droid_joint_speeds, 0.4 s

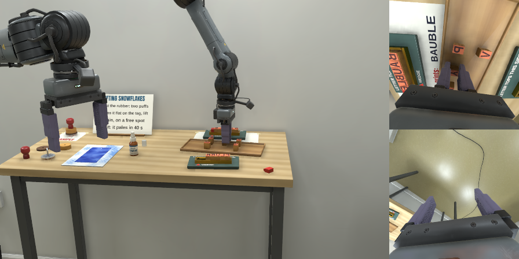R joints 9 -8 -16 92 -18 -103 -154, 459 -66 267, 1 1 -100, 16 -99 -1, 94. L joints -25 59 -30 58 -28 0 -83, 88 622 30, 0 0 -100, 61 -79 0, 21. Torso joints 786. Base. Camera 1224 -326 507, -78 55 -28, 58 81 -3

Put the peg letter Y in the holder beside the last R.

[0.00, 0.00, 0.00, 0.00, 0.00, 0.00, 0.00, 0.00, -0.32, 0.22, 0.19, 0.39, 0.02, -0.06, 0.35, 1.00, 0.000, 0.000, 0.000, 0.000]
